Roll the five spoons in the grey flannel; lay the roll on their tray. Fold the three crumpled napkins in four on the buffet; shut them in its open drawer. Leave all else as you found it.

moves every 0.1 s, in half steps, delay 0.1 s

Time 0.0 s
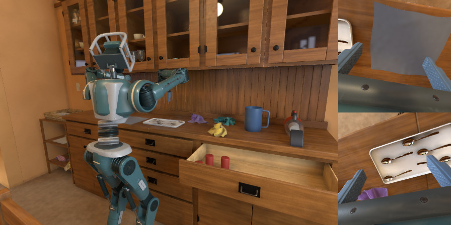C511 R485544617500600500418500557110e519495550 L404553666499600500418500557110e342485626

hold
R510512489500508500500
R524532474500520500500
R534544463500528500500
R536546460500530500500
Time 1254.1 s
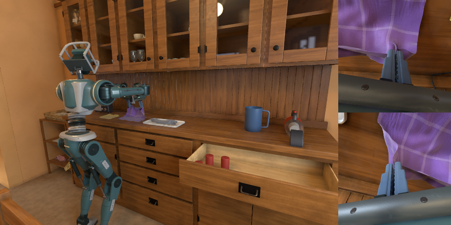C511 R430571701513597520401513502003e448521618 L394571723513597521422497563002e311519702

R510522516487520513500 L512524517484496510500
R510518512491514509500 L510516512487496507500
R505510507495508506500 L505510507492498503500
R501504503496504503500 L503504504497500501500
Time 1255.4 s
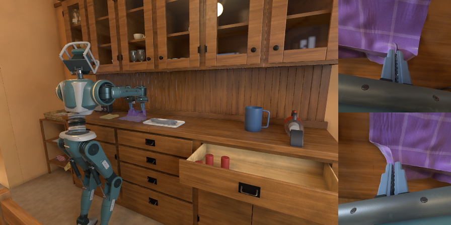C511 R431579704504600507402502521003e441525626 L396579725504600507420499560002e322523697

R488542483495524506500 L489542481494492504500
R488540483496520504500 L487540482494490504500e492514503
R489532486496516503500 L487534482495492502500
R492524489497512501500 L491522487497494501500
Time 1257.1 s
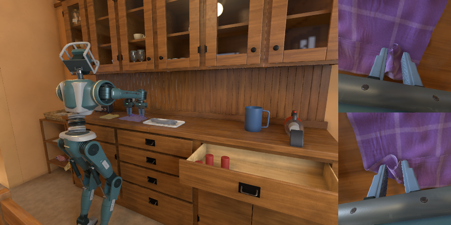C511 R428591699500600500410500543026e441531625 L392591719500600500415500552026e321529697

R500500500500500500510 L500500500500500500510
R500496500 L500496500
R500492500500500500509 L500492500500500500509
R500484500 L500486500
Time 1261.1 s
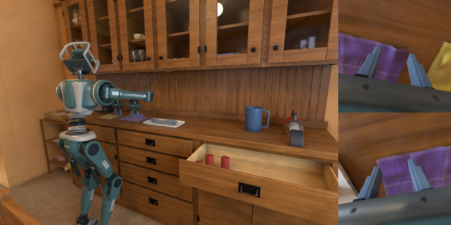C511 R417589670500600501413499549048e455532605 L370589696500600500413500549048e295530704

R502522492498500499500 L503522499
R501524494 L503526499
R499524497 L503524499
R498518499 L501518498
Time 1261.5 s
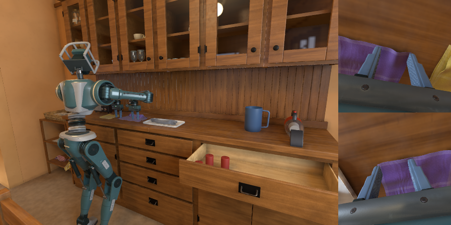C511 R417593669500600500413500549048e455534605 L370594696500600500413500549048e295532704

R500510500 L500512500e500500500
R502504501 Le502494501
L500500500
R500500500
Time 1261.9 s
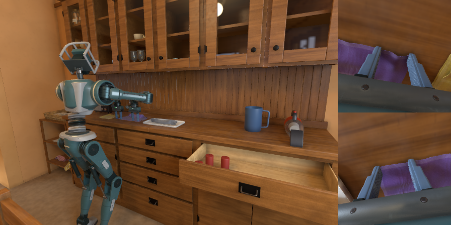C511 R417596669500600500413500549048e455535605 L370596696500600500413500549048e296533703

hold
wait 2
R500502500 L500502500
R500504500 L500504500
R500506500 L500506500
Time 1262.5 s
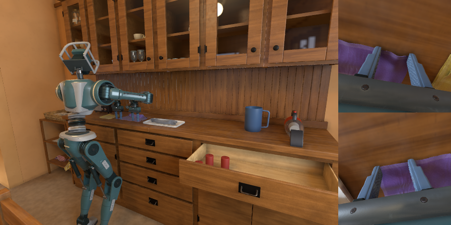C511 R417596669500600500413500549048e455535605 L370597696500600500413500549048e296533703

R500506500 L500506500
R500506500 L500506500
R500506500 L500506500
R499506502500500500494 L501506498498500499494
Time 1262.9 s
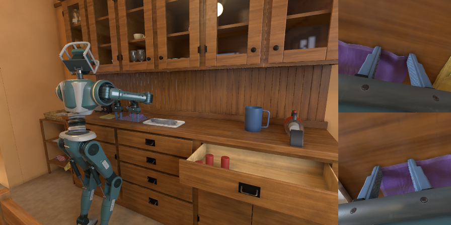C511 R417597669500600500413500549048e455536605 L370597696500600500413500549048e296533703

R497508501 L503506499
R496508503 L504506497
R496506500498500499494 L505506498500500500494
R495506502 L505506498
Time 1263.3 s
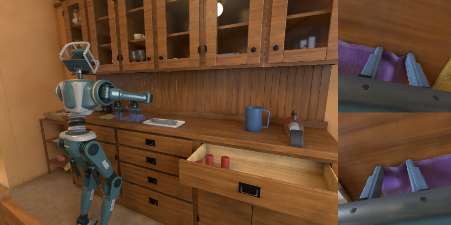C511 R416597669500600500413500549037e455536605 L371597695500600500413500549038e296533703

R495506502499500502495 L504506497500500500495
L504506497
R497506501500500500495 L504506497497500501495
R495506502 L504506497
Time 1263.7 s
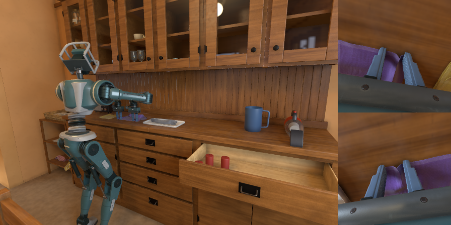C511 R416597670500600500413500549027e455536606 L372597695500600501413500549027e297533703

R495506502498500499495 L504506497500500500494
R495506502 L504506497
R496506500499500502495 L504506497500500500496
R496506500 L506506496
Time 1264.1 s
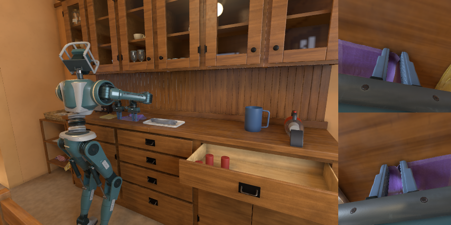C511 R414597670501600500413500549017e454536607 L372597694500600501413500549017e298533703

R497506501498500499495 L504506497497500501494
R495506502 L504506497
R495508502499500502496 L504506497500500500496
R495506502499500502500 L504506497
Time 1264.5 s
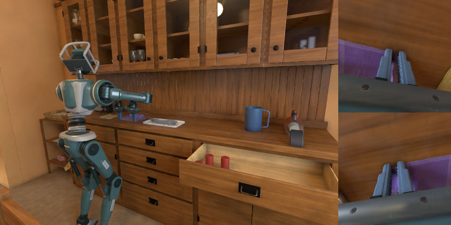C511 R414597671501600500413501549008e453536607 L373597694500600500413500549008e299533703

R497506501500502500497 L504506496500500500497
R496506503 L504506497
hold
hold
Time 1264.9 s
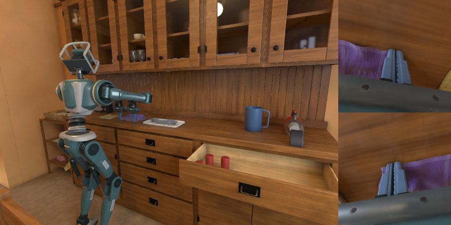C511 R413597671501600500413500549002e453536608 L374597694500600501413500549002e300534703

R500508500497500501497 L500506500497498501497
hold
L500506500500500500500
R501508498500500500504 L500506500500500500504
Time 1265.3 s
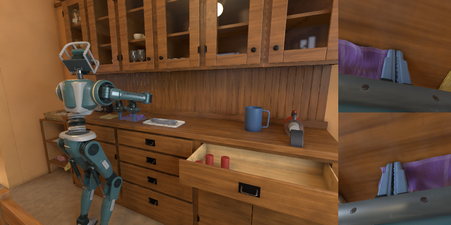C511 R413597671500600500413501549002e453536608 L374597694500600500412500548002e300534703

hold
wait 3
R500502500 L498500499
R499494497 L499494497499502502500
R499482497499500502500 L499480497
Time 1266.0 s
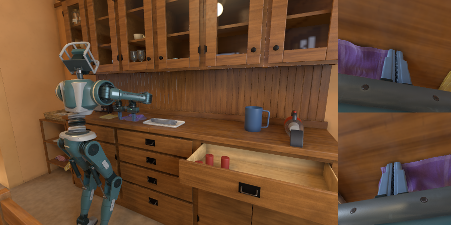C511 R413597671501600500413500549002e453536608 L374597693500600500413500548002e300534703

R499468497 L497468496500502500500
R497454496 L494456495500502500500
R493446492 L491446491
R490442488500502500500 L490440488
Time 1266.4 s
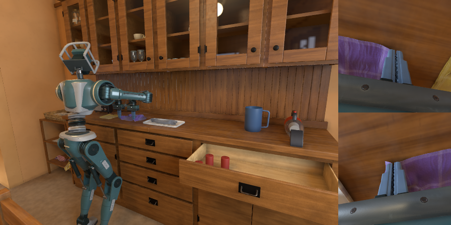C511 R413591670500600500413500549002e454533608 L373591693500600500413500550002e299531703

R489438486 L489438486500502500500
R488438483 L488438485
R485440481 L486440484e492468503
R482442478497500501500 L481442479497500501500e492464503
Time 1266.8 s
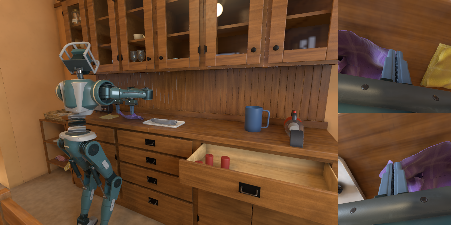C511 R410578667500600500414500550002e455528607 L371577690500600500414500551002e297525704

R481442475 L479442476496500503500e492470503
R479444474496500503500e502482501 L478444473496500503500e493474501
R478444473496500503500e501472503 L478444473496500503500
R476448472e500452500 L476448472e496484498
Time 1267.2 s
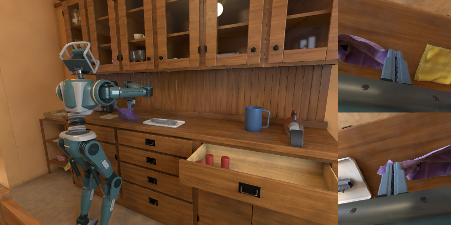C511 R406565662499600499414500550002e455522607 L367565685499600498414500551002e295518705

R475446470497500501500e499446497 L475446470496500503500e494478499
R472452466496500503500e498462499 L472452466e490472497
R471456463495500502500e496460498 L471454465496500503500e484458496
R469456464495500502500e496452496 L470456462e480452495
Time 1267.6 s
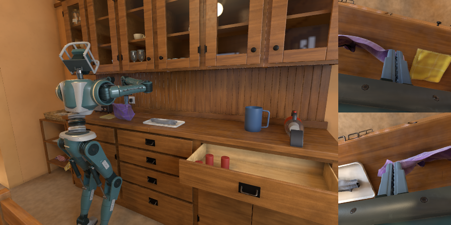C511 R401553656498600496414500550002e455513607 L361553678498600496414500551002e293513704

R467456463496500503500e496458496 L468458461496500503500e483460494
R467466459 L466466461
R471476461 L468476461
R473484464 L473484464
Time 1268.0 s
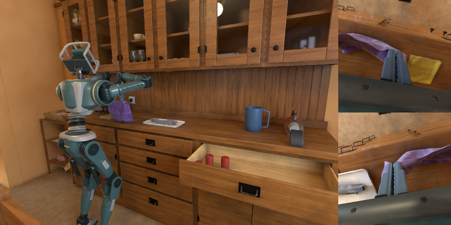C511 R394545647496600494414500550002e454505606 L354544670496600494414500551002e289505703

R477490470 L479490471
R485496481 L486494479
R490496488 L491496487
hold
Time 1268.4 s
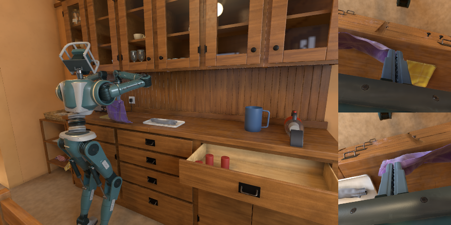C511 R389542641496600494414500550002e454502606 L349542664496600494414500551002e287503703

R499500497 L498500499
hold
hold
hold
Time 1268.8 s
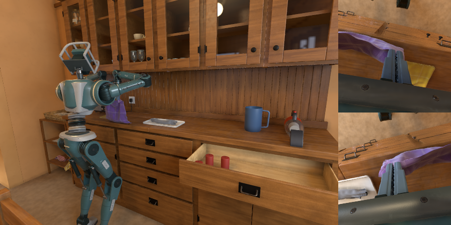C511 R388542640496600494414500550002e454502606 L348541663496600494414500551002e287503703

hold
hold
hold
hold
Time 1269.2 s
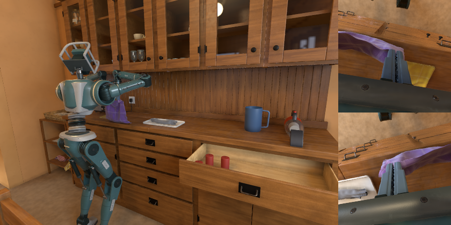C511 R388542640496600494414500550002e454502606 L348541663496600494414500551002e287503703

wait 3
R497496496 L497496496
R495490493497500501500 L495490493497500501500
R490480488 L491480487
R488474483497500501500 L488474483497500501500
R486468479497500501500 L484470478496500503500
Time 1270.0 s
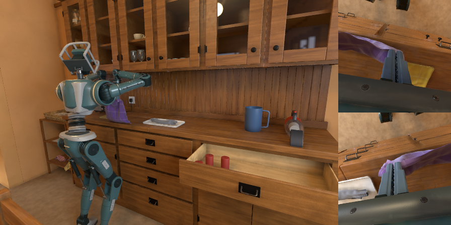C511 R387539639496600493414500550002e453501607 L347539661496600493414500551002e287501702

R483466476496500503500 L483468476496500503500
R483474476 L483474476
R485484477 L485482477
R491498487 L491498487
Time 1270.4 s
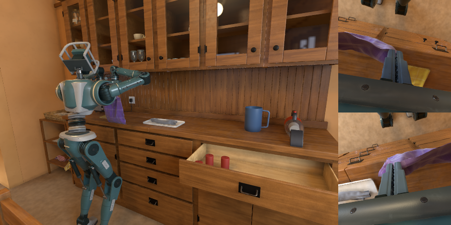C511 R384533634495599491414500550002e452497607 L344533657495599491414500551002e286498701

R498512499 L499512497
R506526510500500500500e506508496 L506526510
R511534514503500499500 L510534516501500498500
R515534519505500498500 L514534521504500497500
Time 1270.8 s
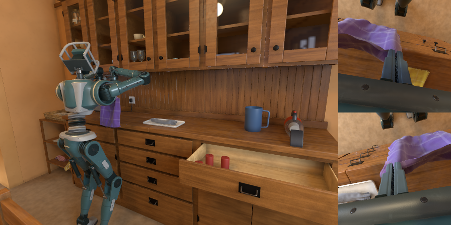C511 R383535633495599491414500550002e452497607 L343535656495599491414500551002e286498702

R519530525506500496500 L519530525506500496500
R519522530506500496500 L521522529506500496500
R520516528 L520516528506500496500
R516510522504500497500 L514512521
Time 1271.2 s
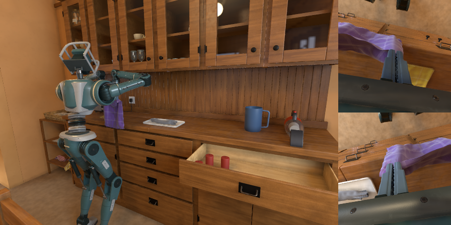C511 R387541638497600495414500550002e453501606 L347541661497600494414500551002e287502703

R509506513 L511508514504498497500
R504502506503500499500
hold
hold
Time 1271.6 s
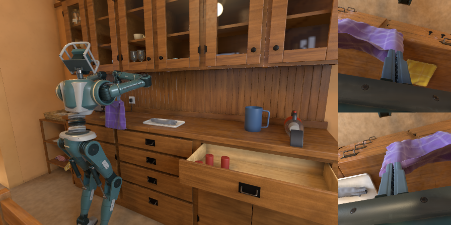C511 R389543642498600496414500550002e454502606 L349543664499600497414500550002e287503703

hold
R500500500
hold
hold
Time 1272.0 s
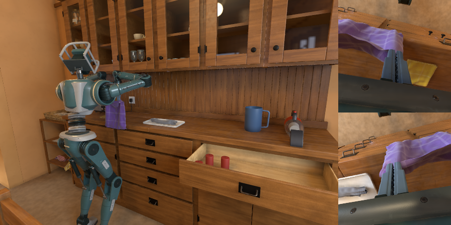C511 R389543641498600497414500550002e454502606 L349543664499600497414500550002e287503703

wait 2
R504500504 L504500504
R508502511503500499500 L508502511503502499500
R515504519505502498500 L514504521505502498500
R522504527506502496500 L521504529506500496500
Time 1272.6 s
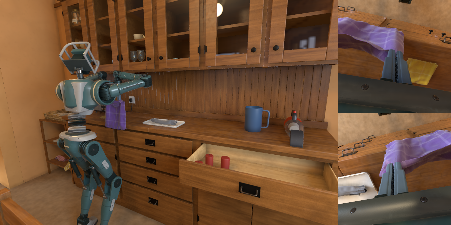C511 R390543643499600498414500550002e454503606 L351543665499600498414500551002e287503703

R529504532507500495500 L528504534509500496500
R531506536510500494500 L529506539509502496500
R533506537510502494500 L530506542509502496500
R532506539510502494500 L530506542510500494500
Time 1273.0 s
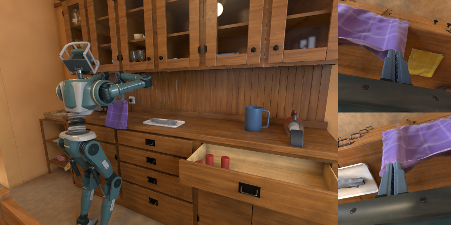C511 R397544650502600504414500551002e455504605 L356544673502600504414500552002e289504703

R531504540513500493500e503500495 L530504542513500491500
R530502542516500490500e501492494 L532502543516500490500
R530500542519502489500e502496496 L532502543519502489500e504494497
R530500542519502489500 L532502543519502489500e503494499
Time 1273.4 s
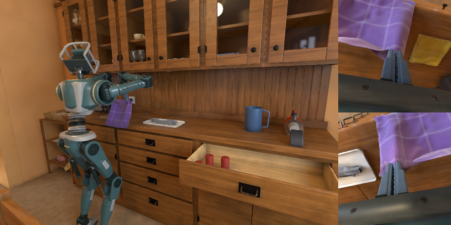C511 R404545659509599514415500552002e455504604 L363545683508599514414500552002e290505703

R530502542518500491500 L532500543517500488500e504500500
R530504542516500490500 L530502542516500490500e504500500
R529508541516500490500 L529508541516500490500
R527514540516500490500 L529514541516500490500
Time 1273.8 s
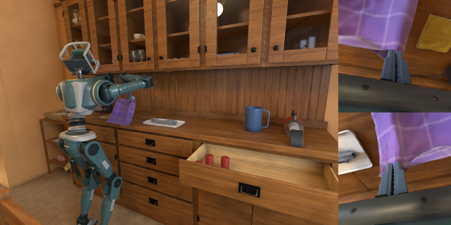C511 R410546668516595526415500552002e456505603 L370546692516595526415500552002e292504703

R527518540515500492500 L527518540513500491500
R525518539515500492500 L528520539513500491500
R526520538513500493500 L526522538513500493500
R525524535509500496500 L525524535510500494500
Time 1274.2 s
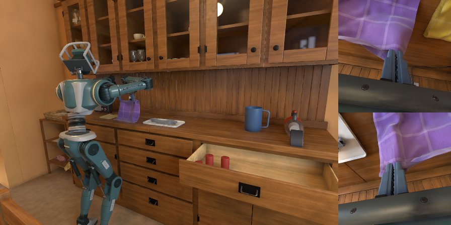C511 R416550677522591536415500552002e456507603 L376550700522591536415500552002e293507704

R521528533 L522528531
R520532530501500498500 L519532530
R519532530 L519534530
R517534529500500500500 L519534530
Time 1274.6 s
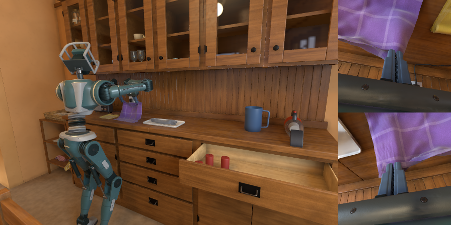C511 R421556684524589538415500552002e456511605 L381556707523589538415500552002e295511704

R518536527493500505500 L518534527493500505500
R517536524486500511500 L518536522485500508500
R515536523483500512500 L518538522481500511500e526510497
R515536523483500512500 L515536523481500511500
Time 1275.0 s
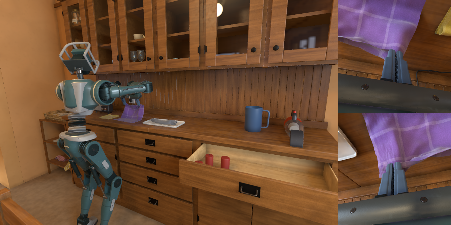C511 R425564689519593532415500552002e455515608 L385564713520593532415500552002e299515704

R513538522480500512500 L513536522480500512500
R514536521479500512500 L514536521480500512500
R512532520480500512500 L513532518481500511500
R510528516483500512500 L511528514483500512500
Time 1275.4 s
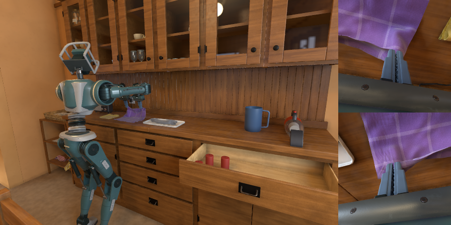C511 R428572694511598517415500552002e451518614 L388572718511598517415500552002e306518703

R508520511487500507500 L508520511487500507500
R505514507491500504500 L505514507493500505500
hold
hold
